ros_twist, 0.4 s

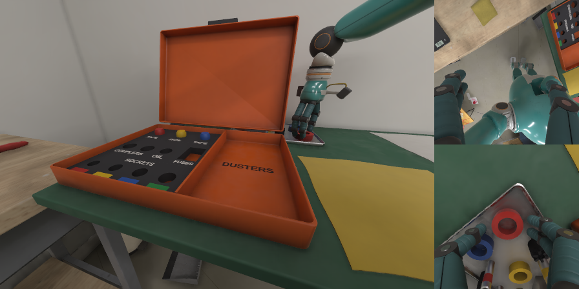R 311 -577 932, 0 -1 -100, 7 100 -1, 67, tips 0 -43 146, 12 41 147, -12 41 147. L 290 233 1352, 0 0 -100, 0 -100 0, 126, tips 0 75 145, 12 -74 147, -12 -74 147. Base. Head -43 23. Camera 176 -63 1070, 67 -63 -39, -68 -73 0

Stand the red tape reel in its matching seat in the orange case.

right_twist: {linear: {x: 0.000, y: -0.001, z: -0.013}, angular: {x: 0.00, y: 0.00, z: 0.00}}
right_gripper: {position: 0.068}
right_thumb: {thumb_x: 0.000, thumb_y: 0.000, thumb_z: 0.000}
right_index: {index_x: 0.000, index_y: 0.000, index_z: 0.000}
right_middle: {middle_x: 0.000, middle_y: 0.000, middle_z: 0.000}
left_twist: {linear: {x: 0.000, y: 0.000, z: 0.000}, angular: {x: 0.00, y: 0.00, z: 0.00}}
left_gripper: {position: 0.126}
left_thumb: {thumb_x: 0.000, thumb_y: 0.000, thumb_z: 0.000}
left_index: {index_x: 0.000, index_y: 0.000, index_z: 0.000}
left_middle: {middle_x: 0.000, middle_y: 0.000, middle_z: 0.000}
cmd_vel: {linear: {x: 0.000, y: 0.000}, angular: {z: 0.000}}
head: {pan: 0.00, tilt: 0.00}
